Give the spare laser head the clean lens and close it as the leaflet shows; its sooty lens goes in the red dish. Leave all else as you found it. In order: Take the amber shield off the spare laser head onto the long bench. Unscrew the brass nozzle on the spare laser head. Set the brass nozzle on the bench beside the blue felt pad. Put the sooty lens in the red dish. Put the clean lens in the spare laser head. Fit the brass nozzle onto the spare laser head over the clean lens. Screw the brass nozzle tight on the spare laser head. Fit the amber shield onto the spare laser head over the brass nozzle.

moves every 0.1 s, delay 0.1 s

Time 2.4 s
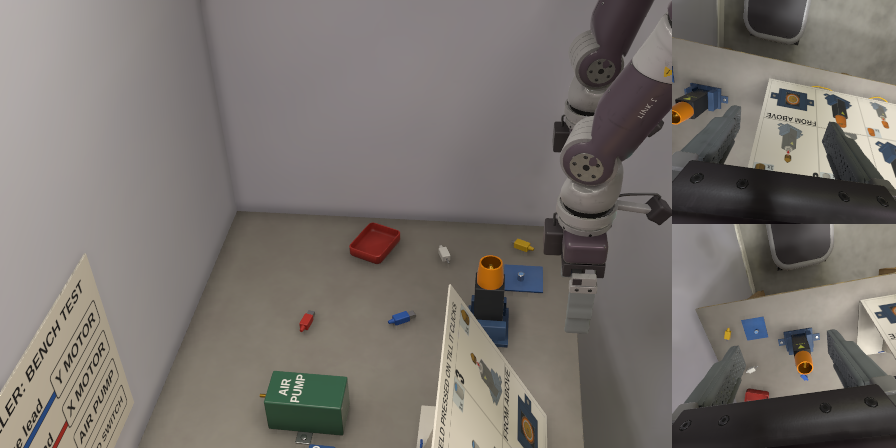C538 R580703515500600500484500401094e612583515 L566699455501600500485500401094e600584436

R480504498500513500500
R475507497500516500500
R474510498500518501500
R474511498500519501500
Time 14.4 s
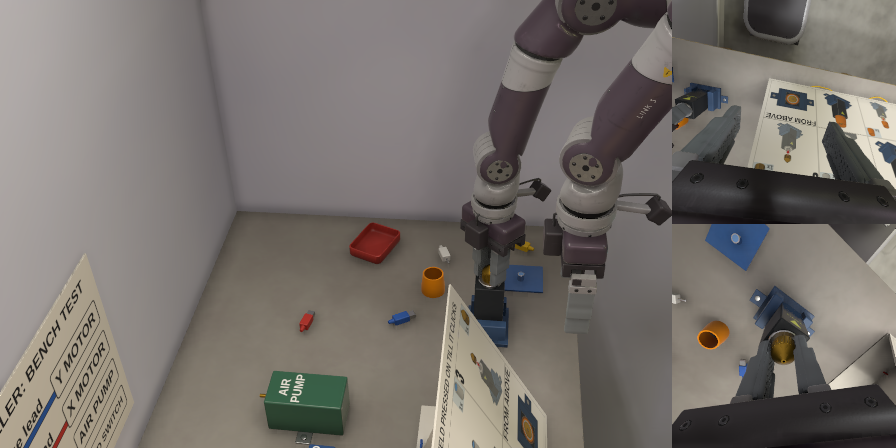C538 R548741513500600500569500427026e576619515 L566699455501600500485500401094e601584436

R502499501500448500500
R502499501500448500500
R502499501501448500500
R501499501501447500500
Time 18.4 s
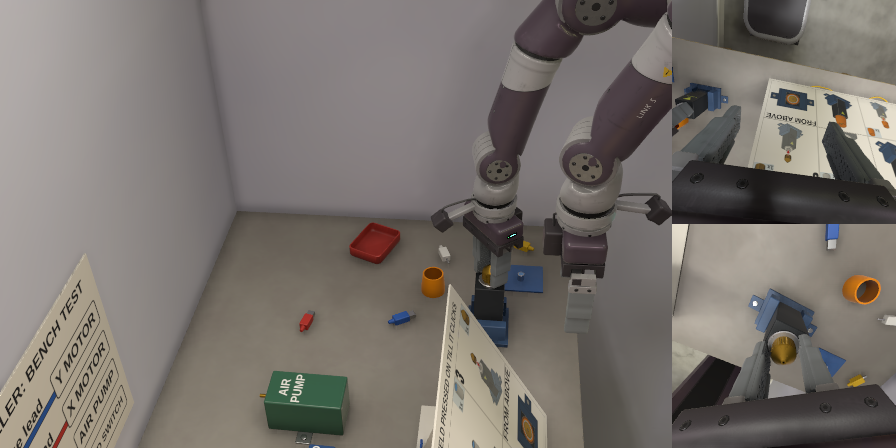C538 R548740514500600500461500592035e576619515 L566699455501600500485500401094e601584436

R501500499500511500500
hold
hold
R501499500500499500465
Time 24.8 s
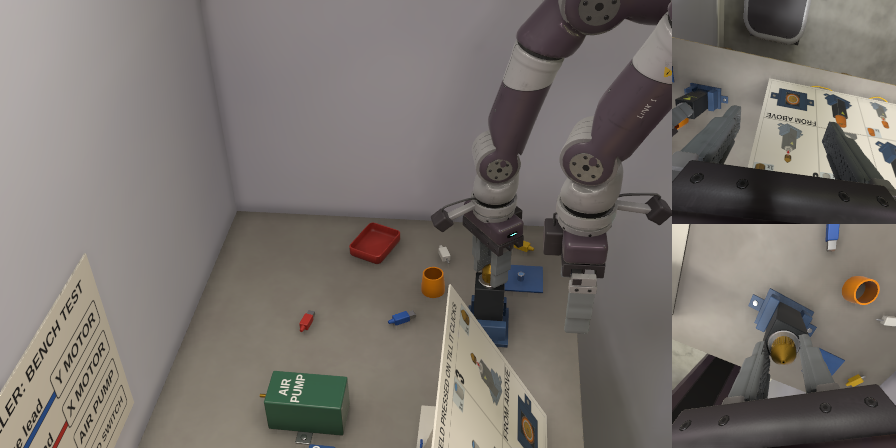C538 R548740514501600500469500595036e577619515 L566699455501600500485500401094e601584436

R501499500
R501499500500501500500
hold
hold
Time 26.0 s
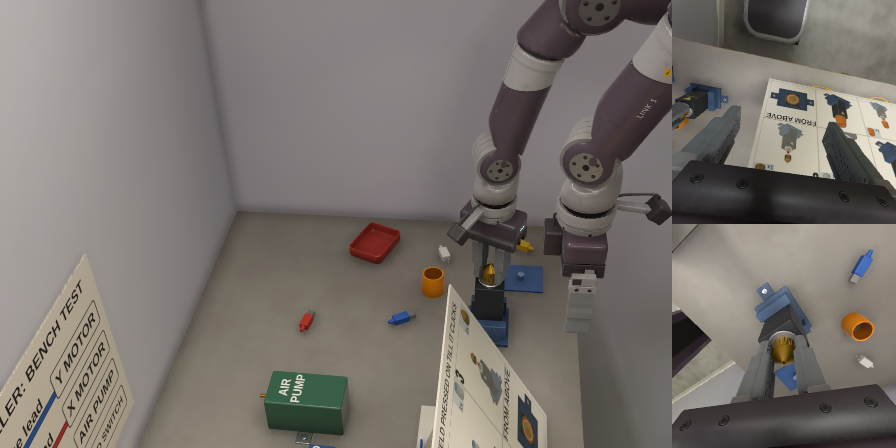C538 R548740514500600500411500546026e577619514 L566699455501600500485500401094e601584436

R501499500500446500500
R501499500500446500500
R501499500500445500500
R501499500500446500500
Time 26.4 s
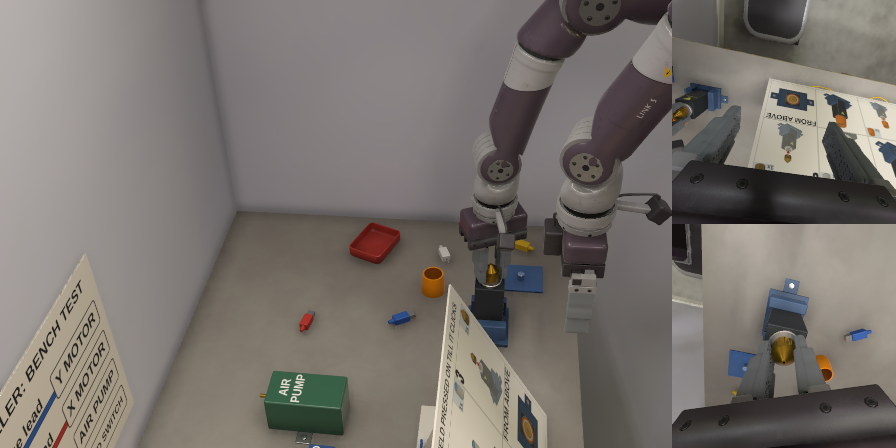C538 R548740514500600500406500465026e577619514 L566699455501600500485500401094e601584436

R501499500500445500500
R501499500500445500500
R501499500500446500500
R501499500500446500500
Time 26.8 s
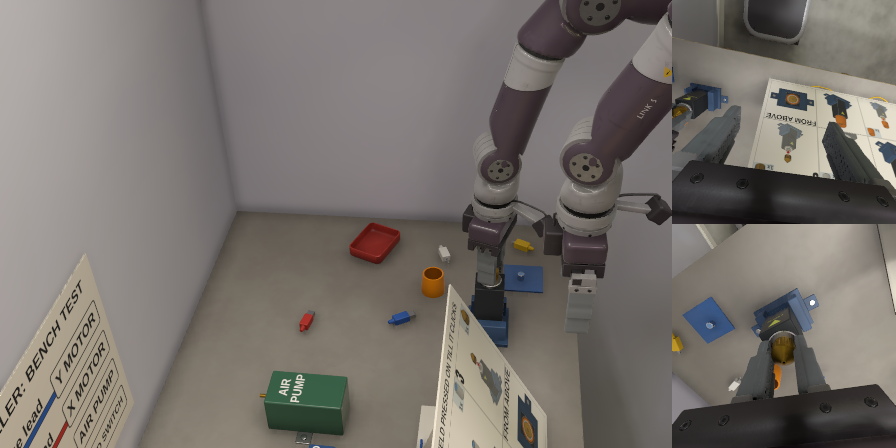C538 R548740514500600500463500407026e577619514 L566699455501600500485500401094e601584436

R501499500500446500500
R501498500500446500500
R501498500500446500500
R501498500500445500500
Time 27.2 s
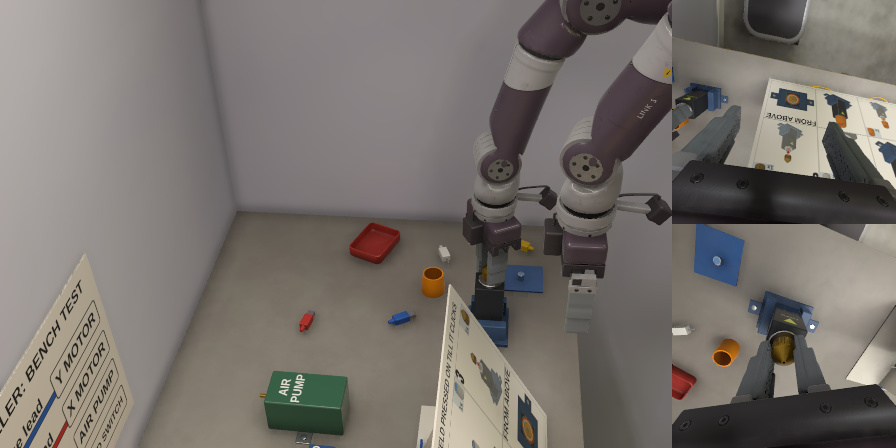C538 R548740514500600500544500410026e577619515 L566699455501600500485500401094e601584436

R501498500500445500500
R501498500500445500500
R501498500500445500500
R501498500500445500500
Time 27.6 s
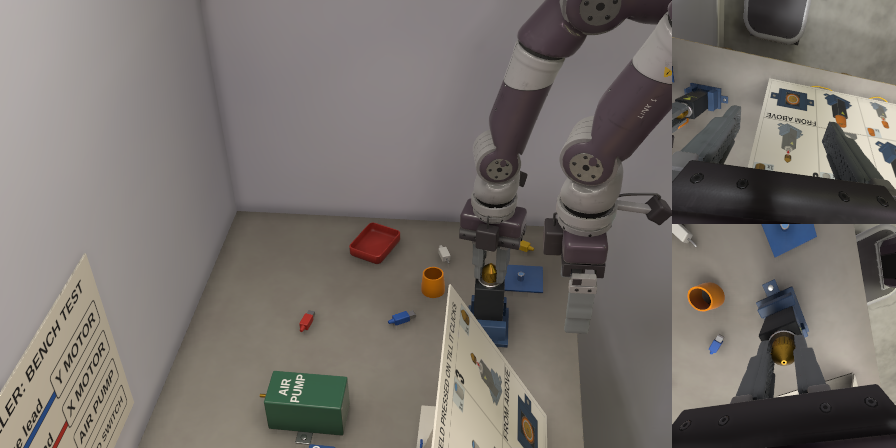C538 R548740514500600499599500483026e577619515 L566699455501600500485500401094e601584436

R501498500500446501500
R501498500500446501500
R501498500501445500500
R501498500501445500500
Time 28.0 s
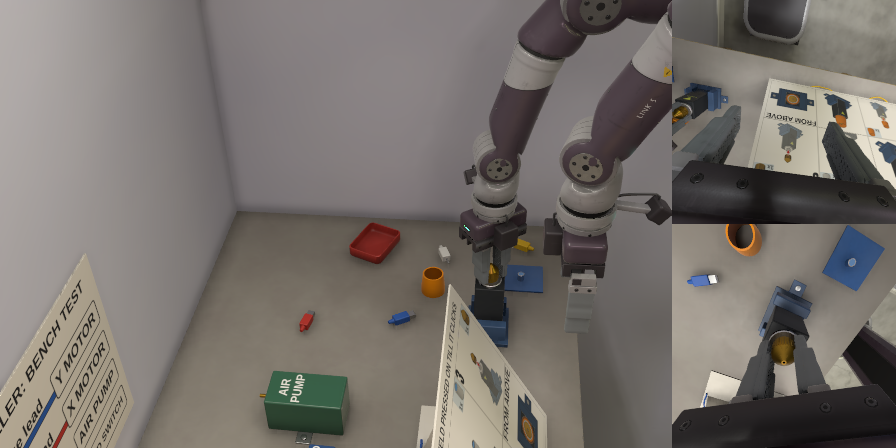C538 R548740514500600500578500562026e577619515 L566699455501600500485500401094e601584436

R501498500500445500500
R501498500500449500510
R501498500500469500500
R502499500500493500500
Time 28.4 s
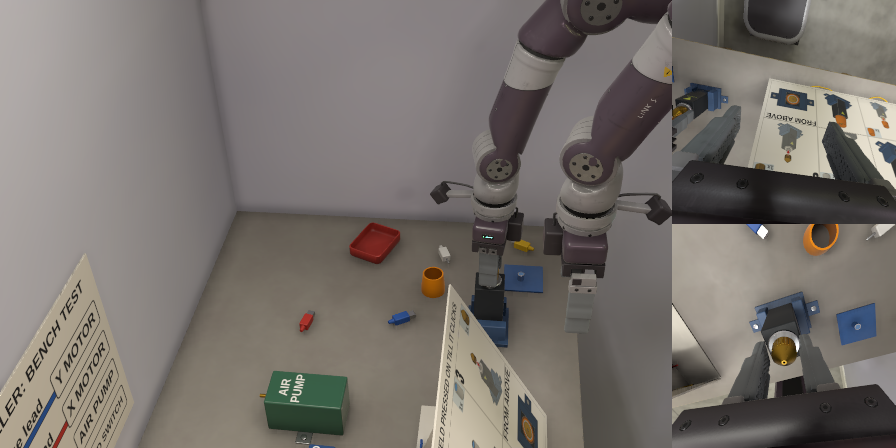C538 R548740514500600500521500598036e578619515 L566699455501600500485500401094e601584436

R502500500500522500500
R501500500500544500500
R501499500500553500500
R501499500500555500500
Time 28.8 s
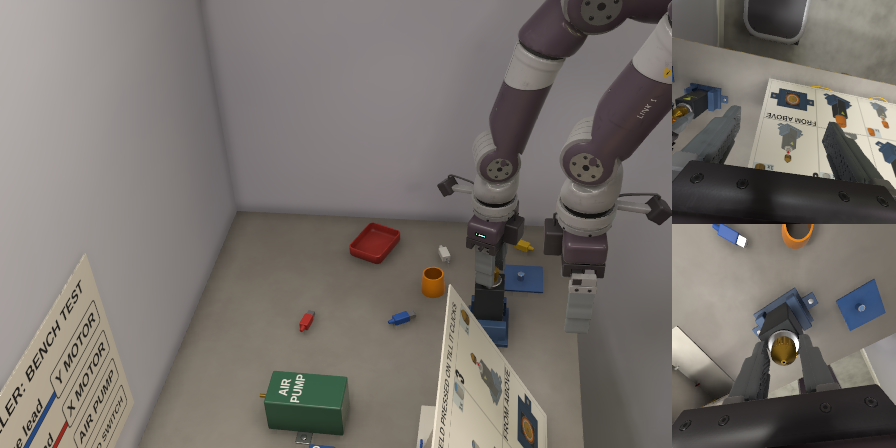C538 R548740514500600500568500573036e578619515 L566699455501600500485500401094e601584436

R501499500500555500500
R501499500500554500500
R501499499500555500500
R501499499500554500500
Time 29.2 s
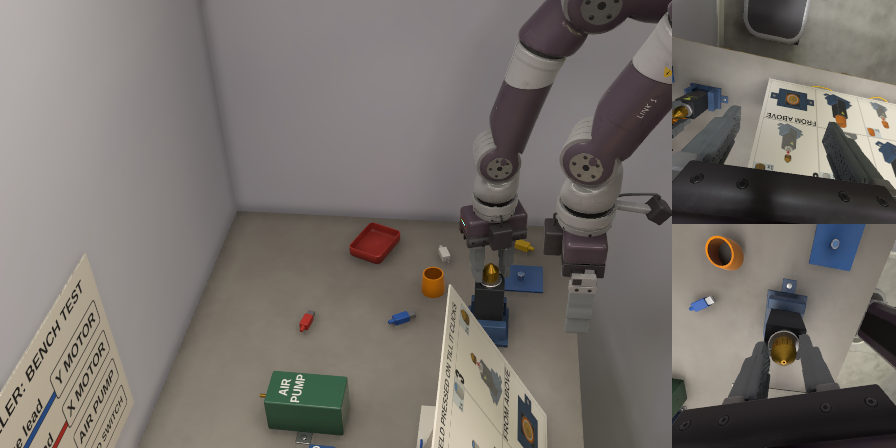C538 R548740514500600499600500508036e578619515 L566699455501600500485500401094e601584436

R501499500500554500500
R501500500500554500500
R501500500500554500500
R501499500500551500464
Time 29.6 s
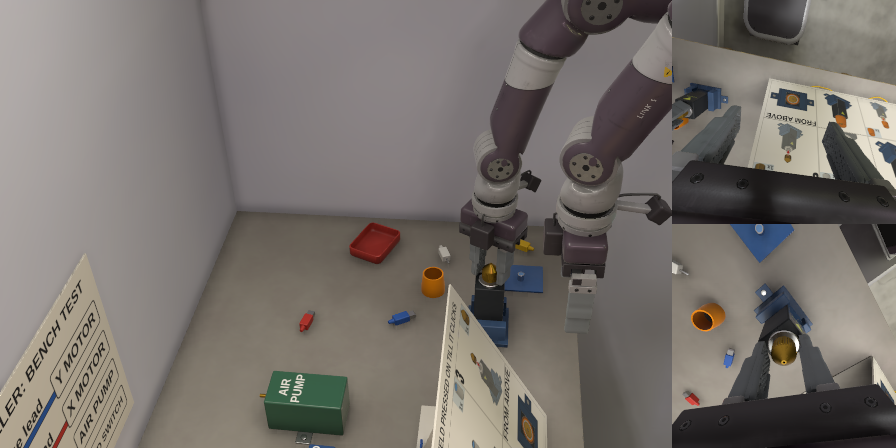C538 R548740514500600500573500432036e578619515 L566699455501600500485500401094e601584436

R501499500500532500500
R501499500500508500500
R501499500500479500500
R501499500500456500500
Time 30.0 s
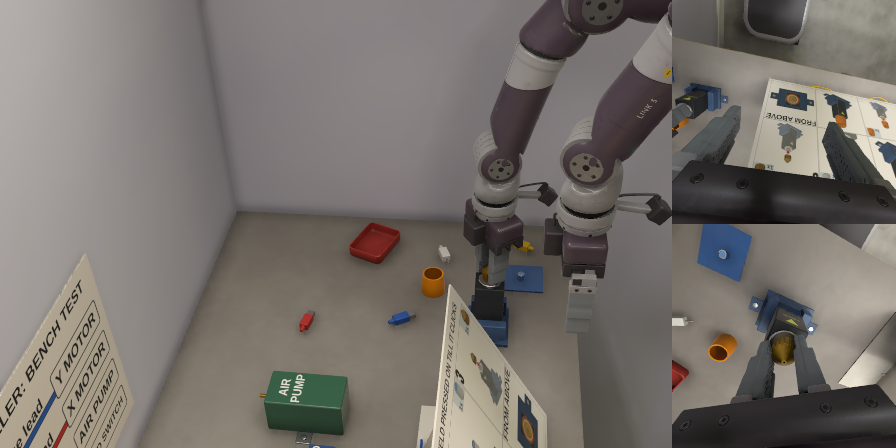C538 R548740514500600500548500412026e578619515 L566699455501600500485500401094e601584436

R501499500500447500500
R501499500500445500500
R501499500500445500500
R501499500500445500500
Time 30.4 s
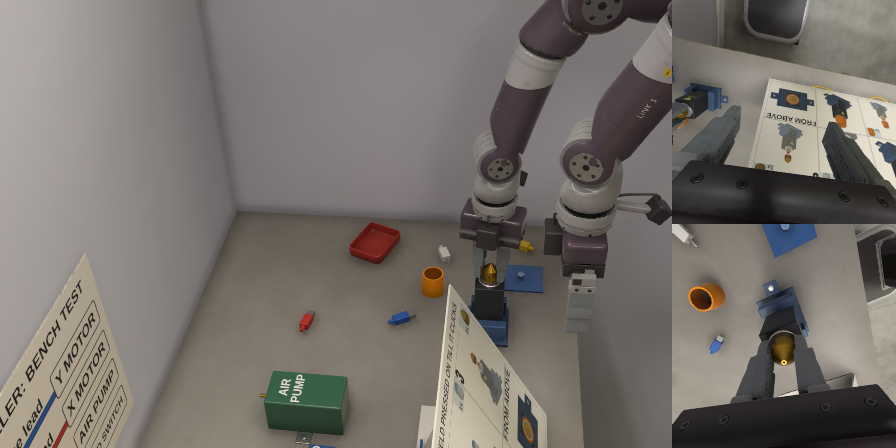C538 R548740514500600499596500473026e578619515 L566699455501600500485500401094e601584436

R501499500500446500500
R501498500500446500500
R501498500500445500500
R501497500500445500500
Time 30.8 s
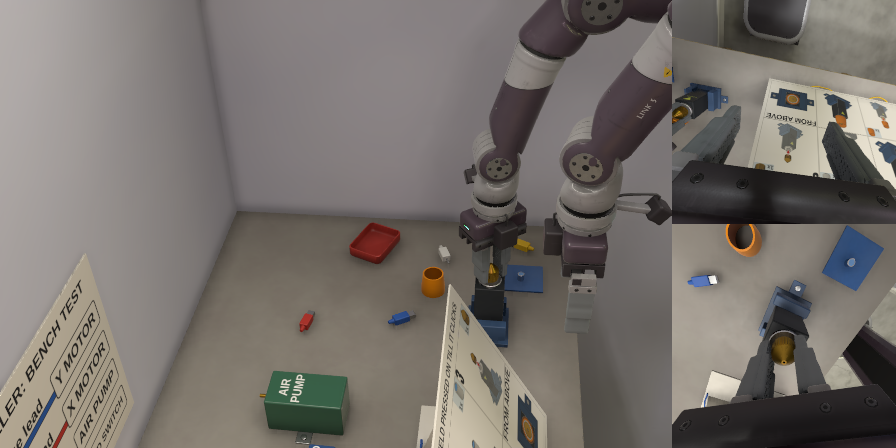C538 R548740514500600499585500553026e578619515 L566699455501600500485500401094e601584436

R502497500500446501500
R502498499500449501500
R501498499500469500500
R501499500500490500500
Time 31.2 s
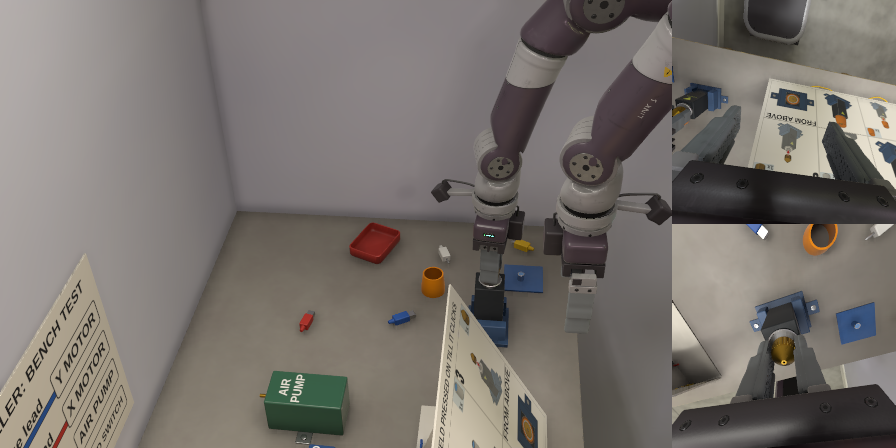C538 R548739514500600500524500597026e578619515 L566699455501600500485500401094e601584436

R501499500
R501499500500500500500
hold
R501497500
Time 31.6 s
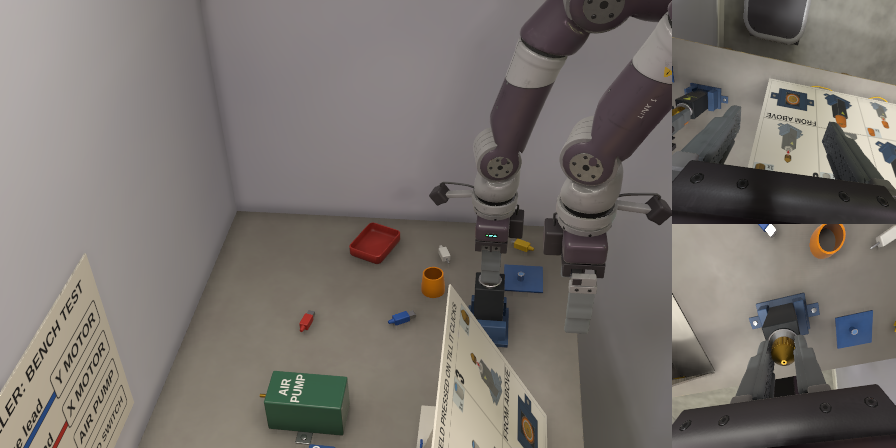C538 R548739514500600500520500598026e578619515 L566699455501600500485500401094e601584436

R501489500
R501481502500501500500
R501477508500503500500
R501479515500505500500
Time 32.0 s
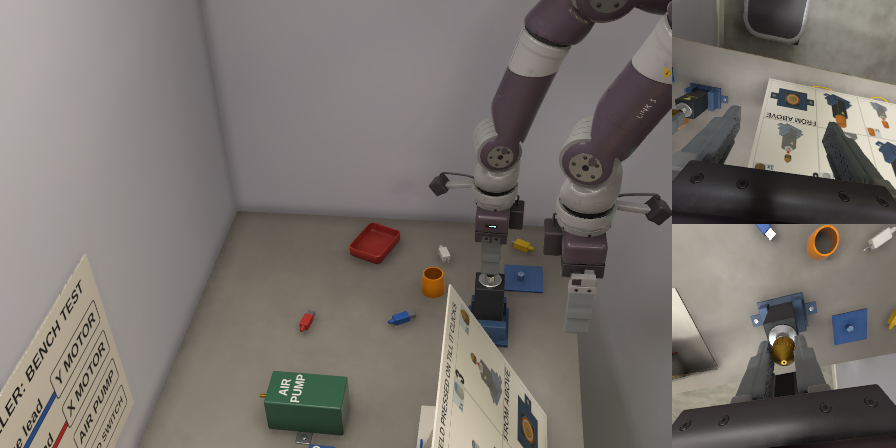C538 R548734514500600500521500598026e580615515 L566699455501600500485500401094e601584436

R500493525500509500500
R500509534501511500500
R500523537501512500500
R499531536501512500500
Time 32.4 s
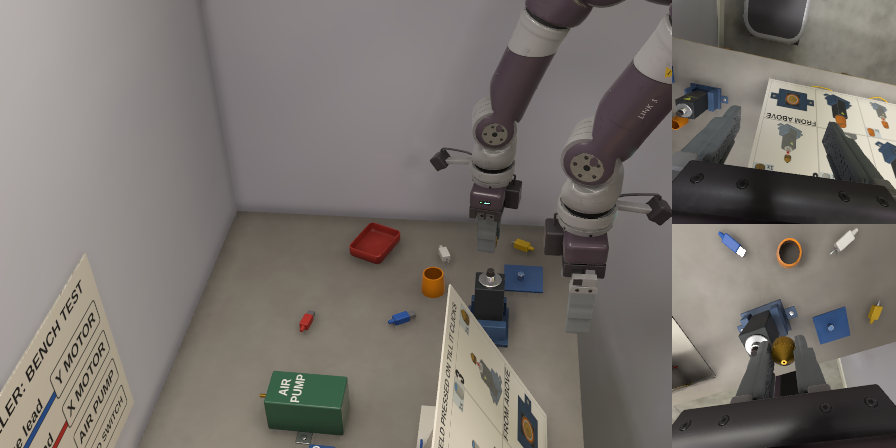C538 R548733526500600499534500594026e581613522 L566699455501600500485500401094e601584436

R500535533501511500500
R501536530501509501500
R501537525501508501500
R501535521500507501500
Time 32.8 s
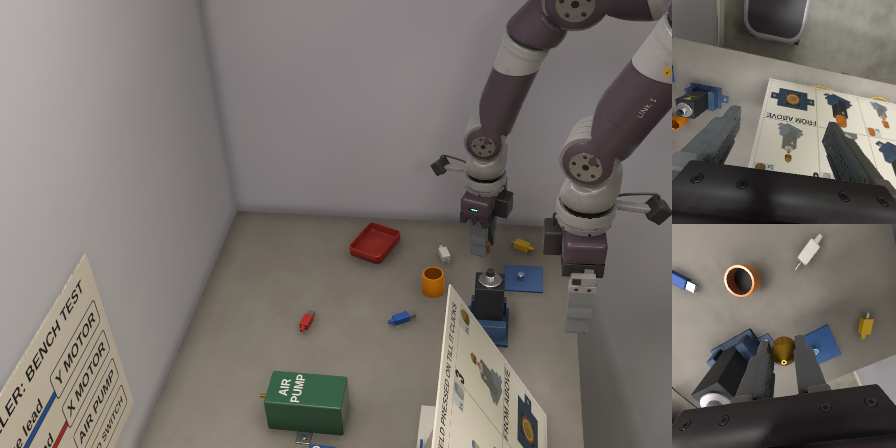C538 R548749541501600499549500587026e577627533 L566699455501600500485500401094e601584436

R501532516500506501500
R500528511501504501500
R501524506
R501519502501501501500
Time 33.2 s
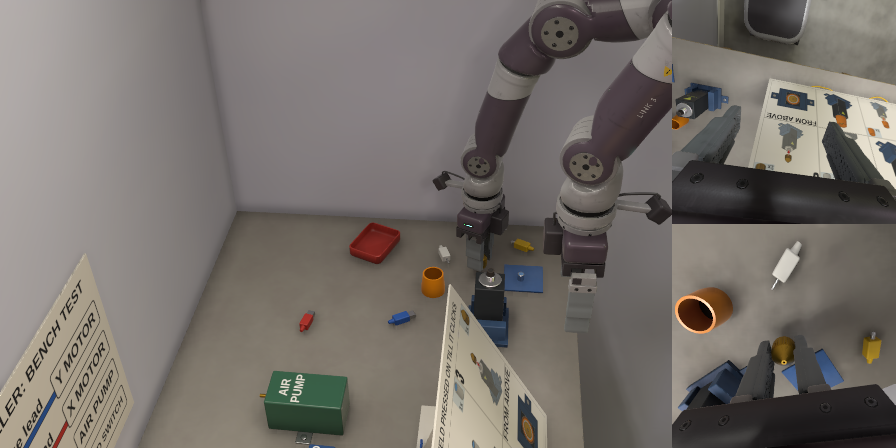C538 R548764548500600500555500583026e575643539 L566699455501600500485500401094e601584436

R501513500
R501508499
R501504499500500500500
hold
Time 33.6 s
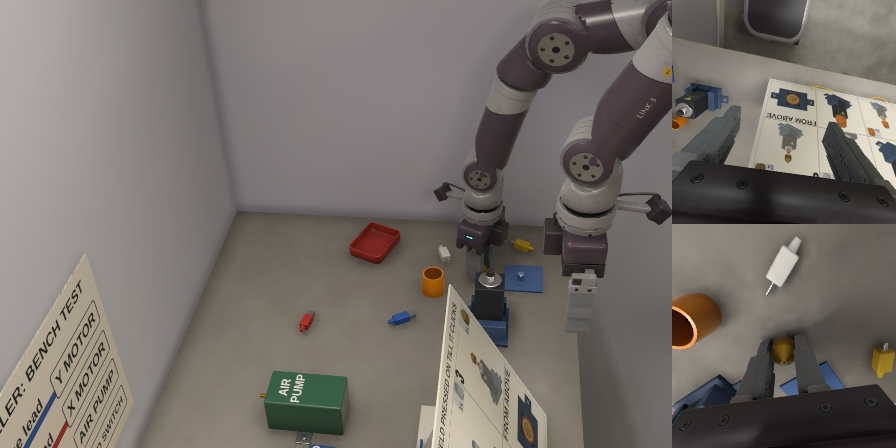C538 R549769548500600500556500583026e575647539 L566699455501600500485500401094e601584436

hold
R501499499
hold
hold
hold
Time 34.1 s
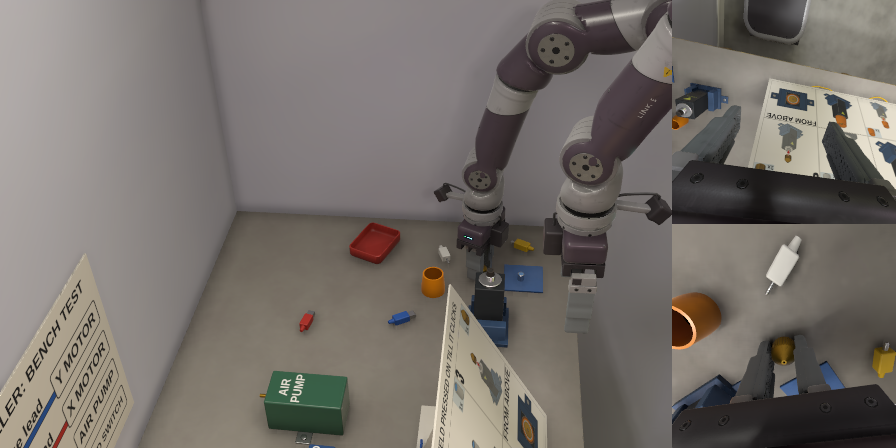C538 R549769548500600500556500583026e575647539 L566699455501600500485500401094e601584436

R501499500500500500520
hold
hold
hold
R500495499
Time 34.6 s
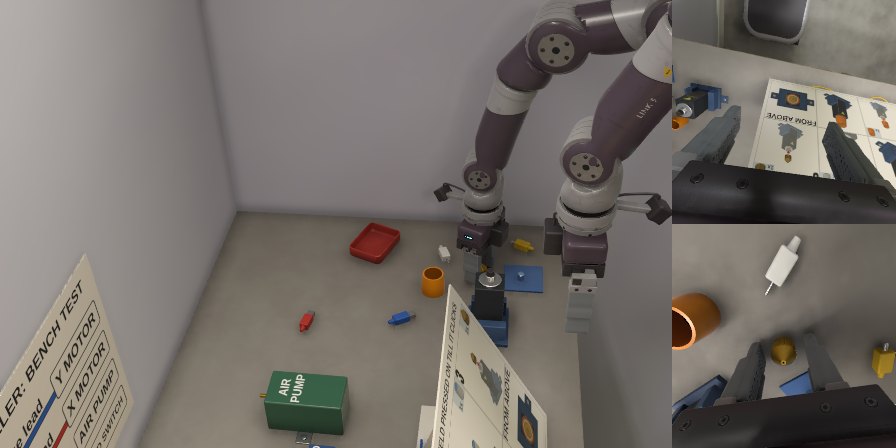C538 R549769548500600500556500583046e575647540 L566699455501600500485500401094e601584436

R500487499
R501476497
R501465491500498500500
R501458485500496500500
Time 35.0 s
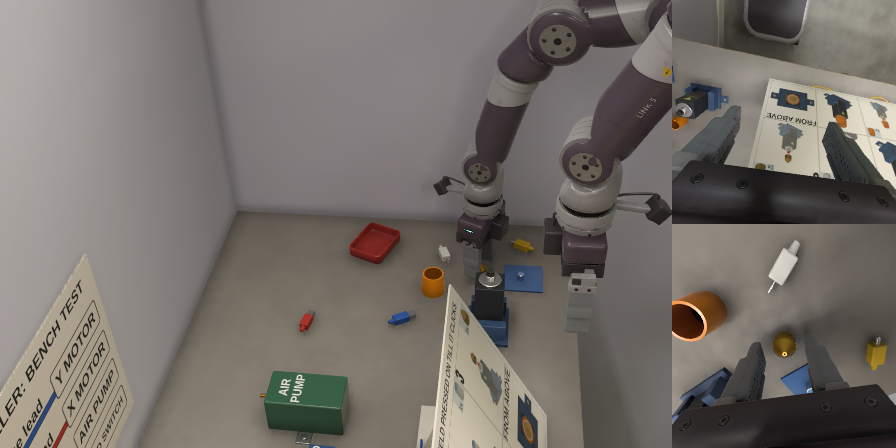C538 R548763547500600500556500583046e575642539 L566699455501600500485500401094e601584436

R502457478500494499500
R502459471500492499500
R502462466500490499500
R502466464499490499484
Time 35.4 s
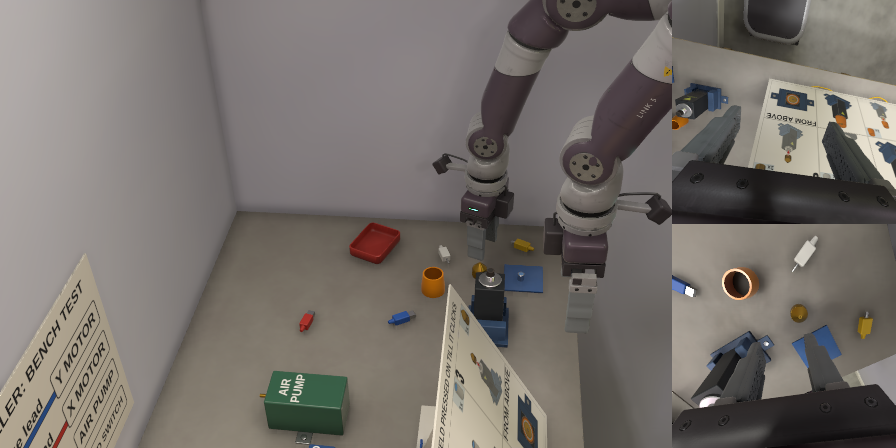C538 R548743536499600501547500588046e579621529 L566699455501600500485500401094e601584436

R502471462499489499500
R502479463499489500500
R502489466499490500500
R502499472500492499500
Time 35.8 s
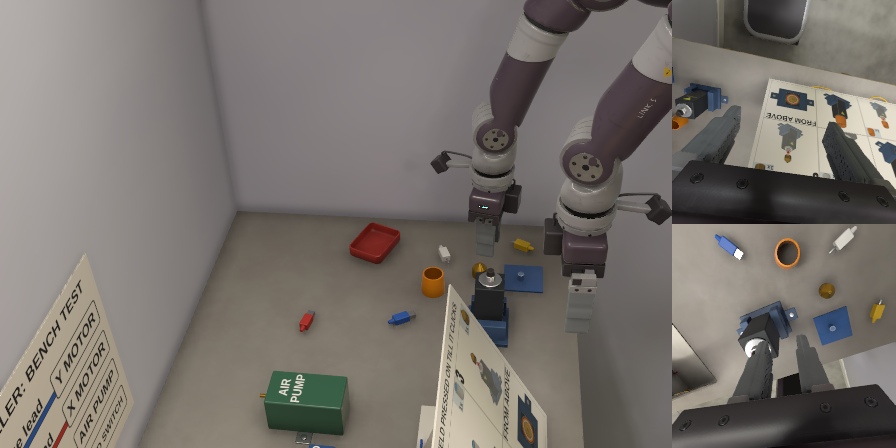C538 R548733522499600500534500594030e581614520 L566699455501600500485500401094e601584436

R501510481500494499500
R501515490
R501513497499499500500
R501508500
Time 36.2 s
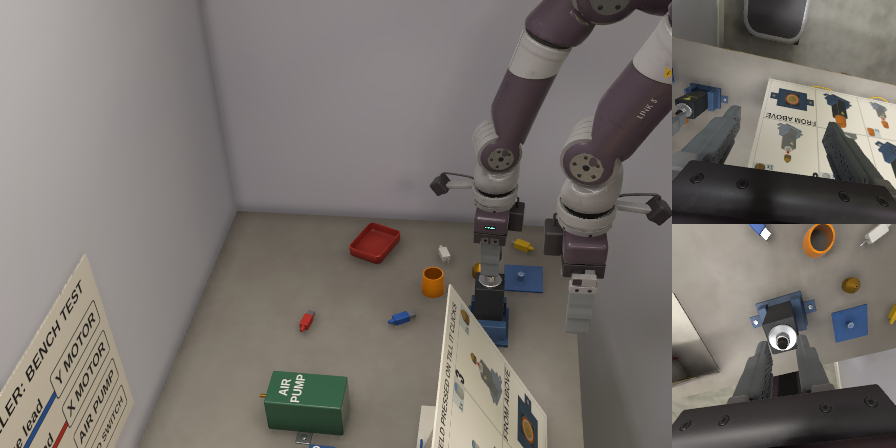C538 R548737513501600500525499597030e579617514 L566699455501600500485500401094e601584436

R501503500
hold
hold
hold
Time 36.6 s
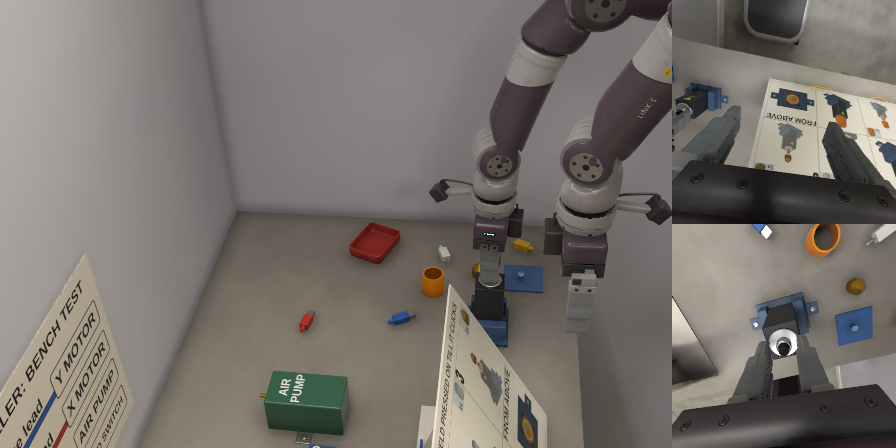C538 R548738514500600500525500597030e579618514 L566699455501600500485500401094e601584436

R501500500500500500478
hold
hold
hold
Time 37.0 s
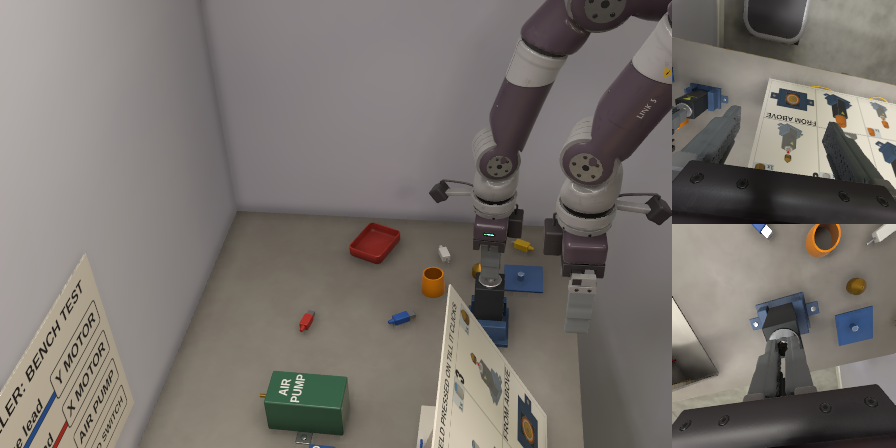C538 R548738514501600500525500597011e579618514 L566699455501600500485500401094e601584436

R501495500
R501484500
R497474504500501501500
R490468512500504503500
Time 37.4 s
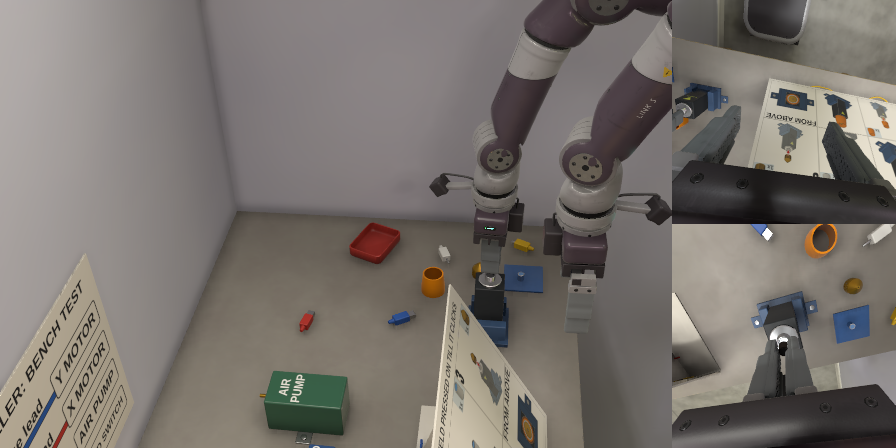C538 R547732514500600500525500597011e581613515 L566699455501600500485500401094e601584436

R482472523500507504500
R473487533500509506500
R466502540501510508500
R465514541502510509500
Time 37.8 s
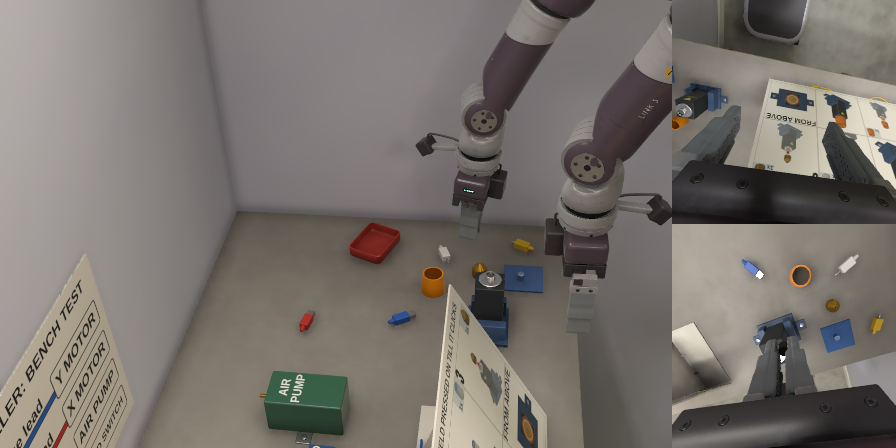C538 R537726528491600500537503593011e582612523 L566699455501600500485500401094e601584436

R466521540502509509500
R468525539502508509500
R470526538502507509500
R470528537503507509500
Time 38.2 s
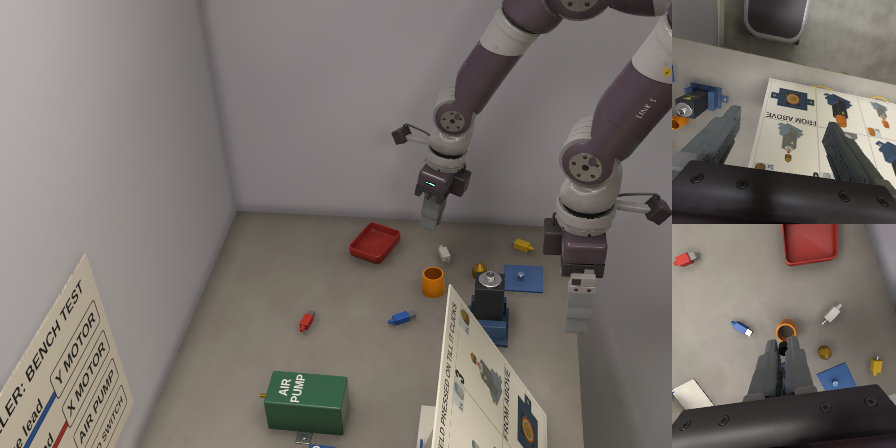C538 R524735544481598504547506588011e577622531 L566699455501600500485500401094e601584436

R471530536503507508500
R471532535503506508500
R472532534503505508500
R475529530503504507500
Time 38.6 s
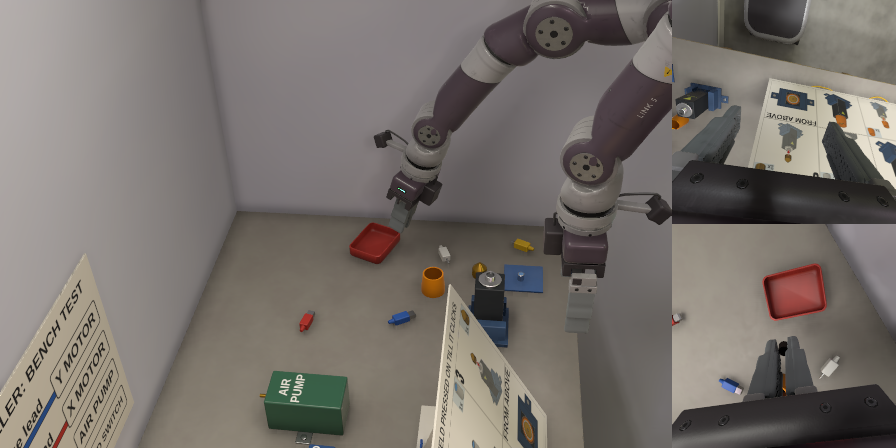C538 R511749560472596509555508583011e573640539 L566699455500600500485500401094e601584436

R481525524502503506500
R488519516502503505500
R494512508
R498505502
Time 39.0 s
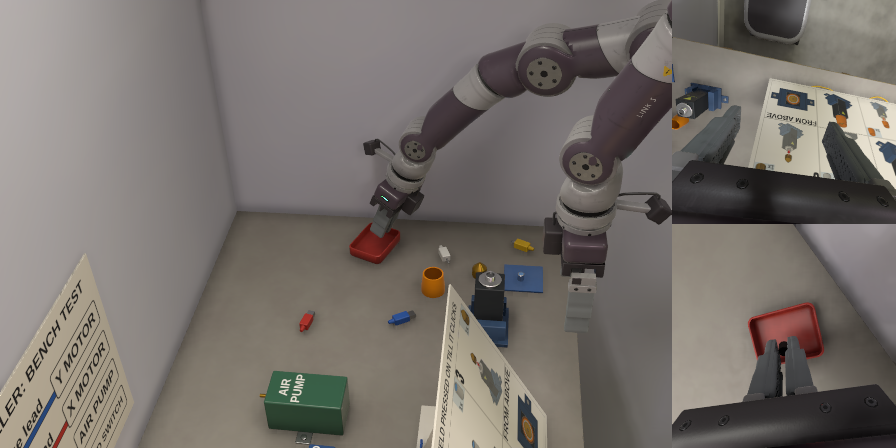C538 R503759570466593513558510581011e573660544 L566699455500600500485500401094e601584436

hold
hold
hold
hold
R501504499
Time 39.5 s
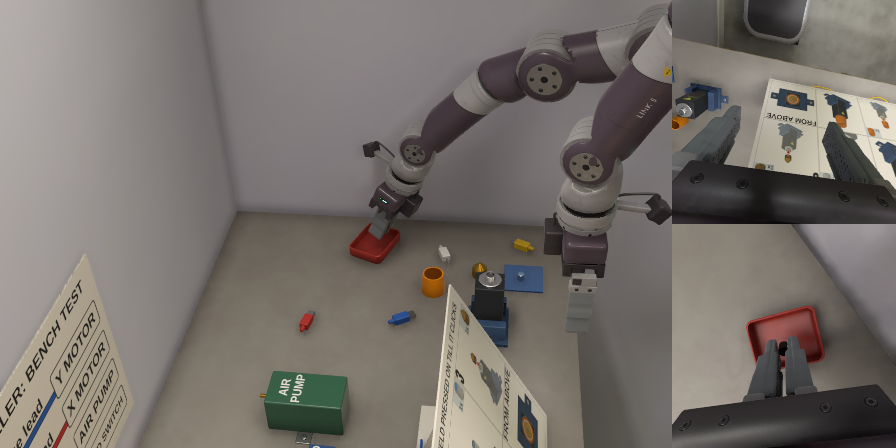C538 R503760570466593514558510581011e573661544 L566699455501600500485500401094e601584436

R500509499
R500512499
R500511499
R501508499
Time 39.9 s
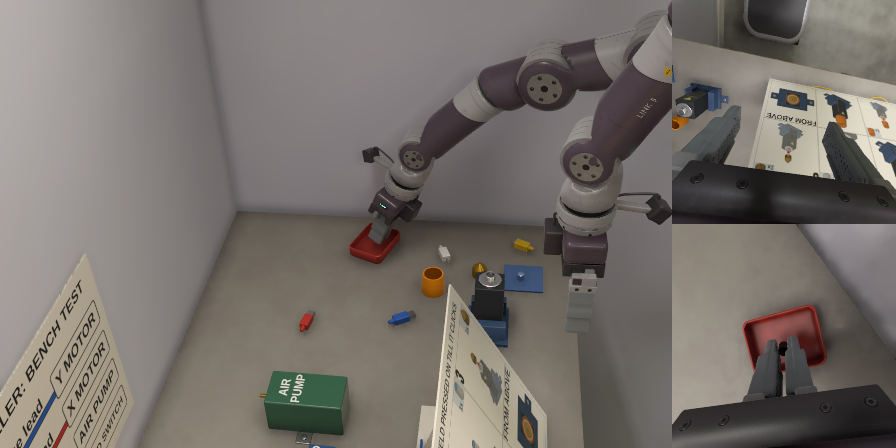C538 R503763570466593513558510581011e573666543 L566699455501600500485500401094e601584436

R501505500
hold
hold
hold
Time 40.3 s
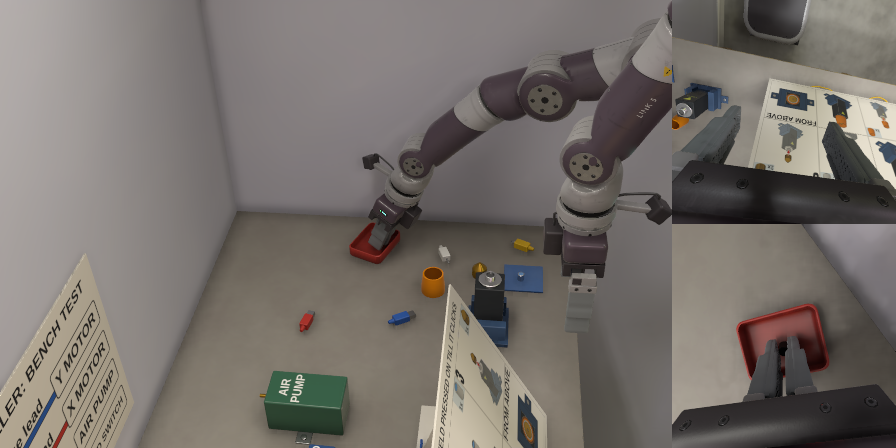C538 R503766570466593513558510581011e574669543 L566699455501600500485500401094e601584436

R501499499500500500513
hold
hold
hold
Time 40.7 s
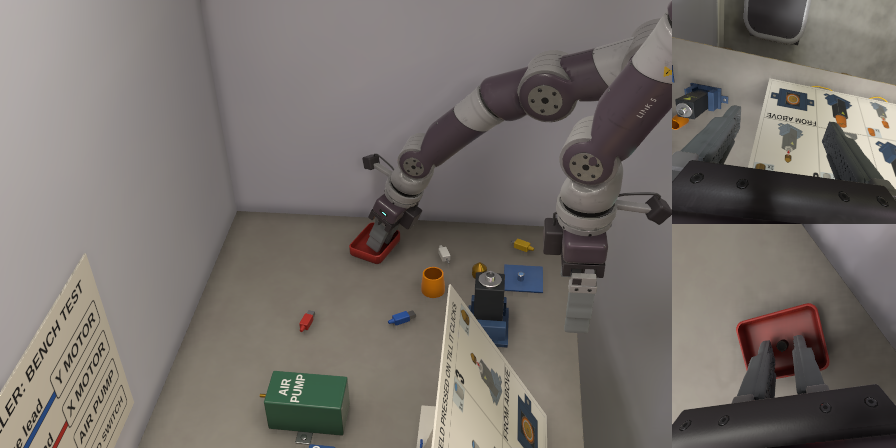C538 R503767570466593513558510581024e574670543 L566699455501600500485500401094e601584436

R502493499
R504483498
R513477494499500499500
R529476488498500496500
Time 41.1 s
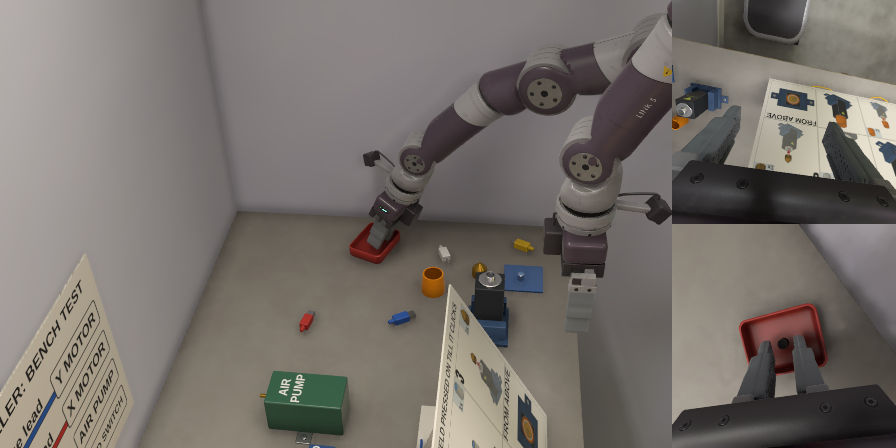C538 R504762570465593513558510581024e573660543 L566699455501600500485500401094e601584436

R542480483498500493500
R549486479497500491500
R552492478496500491500
R554497478496500491500
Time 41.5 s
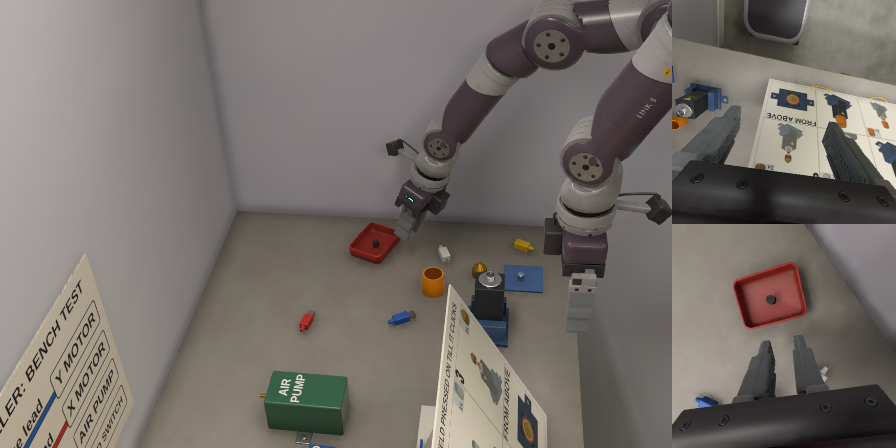C538 R519755563473596511559508581024e575645542 L566699455501600500485500401094e601584436

R553500478497500490512
R553502478497500490500
R553504478497500491500
R554506478497500491500
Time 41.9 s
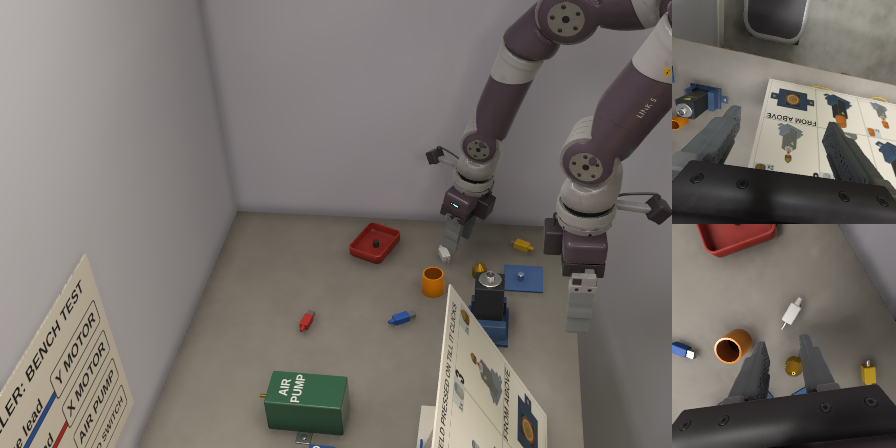C538 R541755553485599506559504580036e578635540 L566699455501600500485500401094e601584436

R551508480497500491500
R544511482497500492500
R533512487498500494500
R520512492498500496500
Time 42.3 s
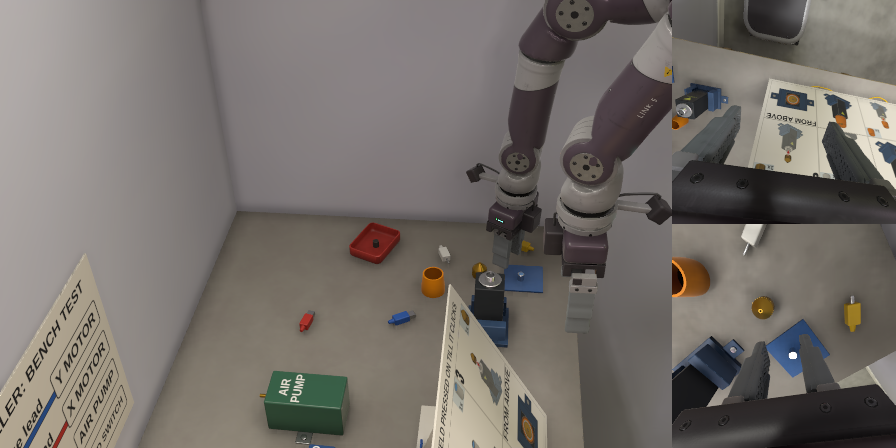C538 R564760543498600501560501580036e580635538 L566699455501600500485500401094e601584436

R509509496
hold
hold
hold
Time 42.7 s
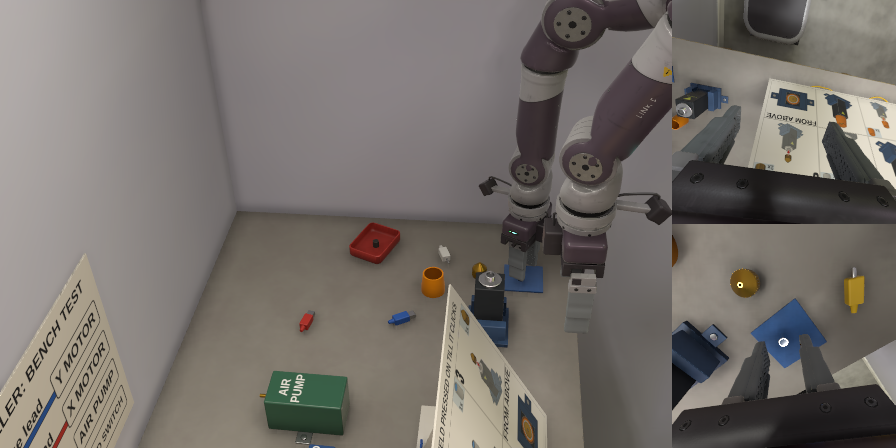C538 R567763542500600500560500580036e579637539 L566699455501600500485500401094e601584436

hold
R500503500500500500490
R499506500
R499506500
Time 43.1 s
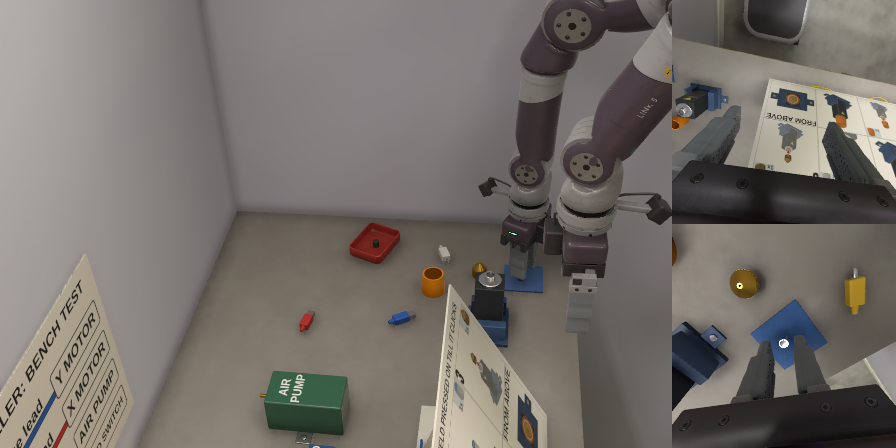C538 R567765542500600500560500580026e579638539 L566699455501600500485500401094e601584436

R500506500
R501504500
R501503500
hold
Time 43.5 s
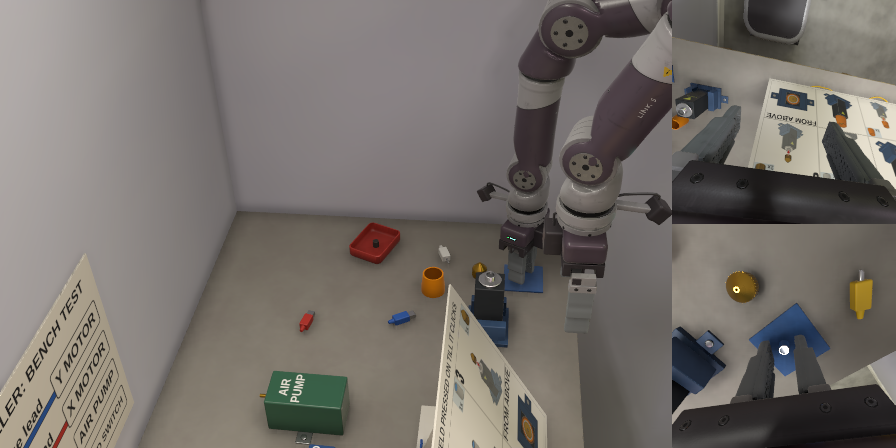C538 R567767542500600500560500580026e579640539 L566699455501600500485500401094e601584436

hold
R501499499500500500482
R501499499
hold
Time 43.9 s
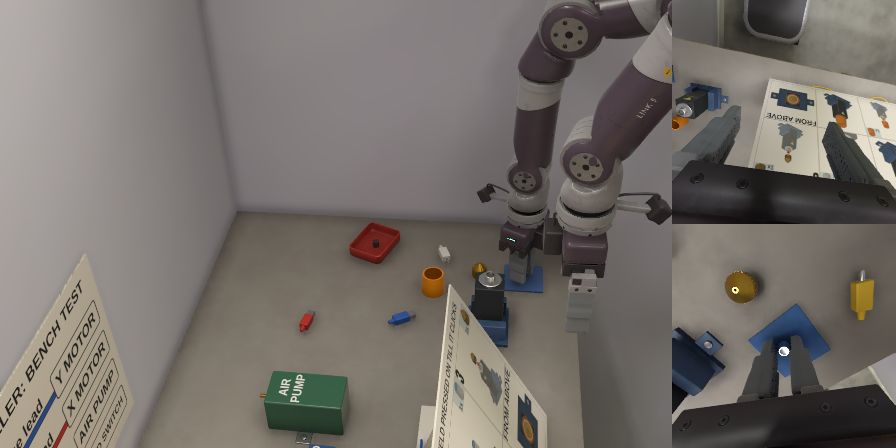C538 R567767542500600500560500580012e579641539 L566699455501600500485500401094e601584436

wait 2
R501499500500500500497
R501499500500500500497
R501499499500500501504
hold
R501499499500500500500
